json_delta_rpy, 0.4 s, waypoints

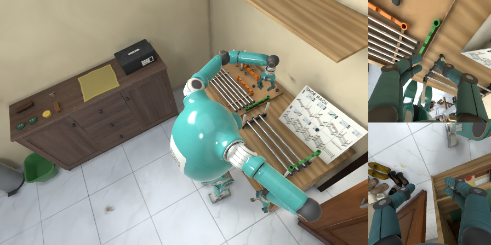R 124 -393 636, -1 2 -100, 34 94 2, 59, tips 0 -39 145, 12 37 146, -12 37 146. L 538 168 926, -4 -1 -100, 44 -90 -1, 30, tips 0 24 145, 12 -23 146, -12 -23 147. Base. Camera -267 -527 2115, 14 53 -84, 88 -46 -14

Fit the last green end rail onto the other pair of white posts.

{"right": {"position": {"x": -0.1, "y": 0.2, "z": 0.3}, "rotation": {"roll": 0.1, "pitch": 0.0, "yaw": 0.1}, "thumb": {"thumb_x": 0.0, "thumb_y": -0.3, "thumb_z": 0.0}, "index": {"index_x": 0.0, "index_y": 0.4, "index_z": 0.0}, "middle": {"middle_x": 0.0, "middle_y": 0.3, "middle_z": 0.0}}, "left": {"position": {"x": 12.5, "y": 20.9, "z": -135.8}, "rotation": {"roll": -5.7, "pitch": -5.1, "yaw": -26.5}, "grip": 0.24, "thumb": {"thumb_x": 0.0, "thumb_y": 0.1, "thumb_z": 0.0}, "index": {"index_x": 0.0, "index_y": -0.1, "index_z": -0.1}, "middle": {"middle_x": 0.0, "middle_y": -0.1, "middle_z": -0.1}}}
